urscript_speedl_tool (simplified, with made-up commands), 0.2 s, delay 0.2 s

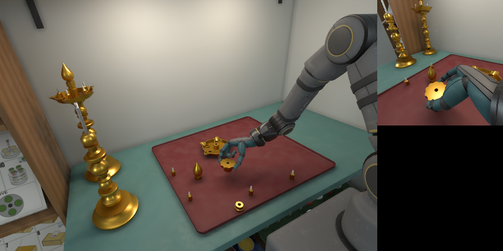R 88 446 551, -52 64 -56, -73 1 69, 31, tips 12 8 105, 13 66 105, 6 37 57. Base. Camera 1378, -5 47 88, 100 10 0

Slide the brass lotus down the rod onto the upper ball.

speedl(in_tool([0.194, 0.141, -0.036, -0.08, 0.00, 0.03]), a=5)
rq_move(205)
set_thumb([0.000, 0.000, 0.000])
set_index([0.000, 0.000, 0.000])
set_middle([0.000, 0.000, 0.000])
set_base([0.000, 0.000, 0.00])
